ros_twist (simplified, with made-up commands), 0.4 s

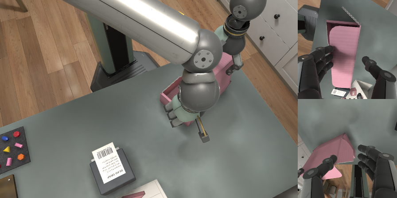R 639 -126 234, -13 19 -97, -26 -95 -15, 50, tips 0 -35 145, 23 33 146, 0 33 147, -23 33 146. L 567 60 237, 0 -1 -100, 99 14 0, 70, tips 0 45 145, 23 -41 146, 0 -43 147, -23 -43 147. Base. Camera 769 -356 835, -34 24 -91, 58 81 0

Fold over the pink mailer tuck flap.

right_twist: {linear: {x: 0.000, y: 0.000, z: 0.000}, angular: {x: 0.00, y: 0.00, z: 0.00}}
right_gripper: {position: 0.050}
right_thumb: {thumb_x: 0.000, thumb_y: 0.000, thumb_z: 0.000}
right_index: {index_x: 0.000, index_y: 0.000, index_z: 0.000}
right_middle: {middle_x: 0.000, middle_y: 0.000, middle_z: 0.000}
right_ring: {ring_x: 0.000, ring_y: 0.000, ring_z: 0.000}
left_twist: {linear: {x: 0.022, y: 0.003, z: -0.045}, angular: {x: 0.02, y: -0.17, z: 0.00}}
left_gripper: {position: 0.057}
left_thumb: {thumb_x: 0.000, thumb_y: -0.035, thumb_z: 0.000}
left_index: {index_x: 0.000, index_y: 0.033, index_z: 0.002}
left_middle: {middle_x: 0.000, middle_y: -0.004, middle_z: 0.000}
left_ring: {ring_x: 0.000, ring_y: -0.007, ring_z: 0.000}
cmd_vel: {linear: {x: 0.000, y: 0.000}, angular: {z: 0.000}}
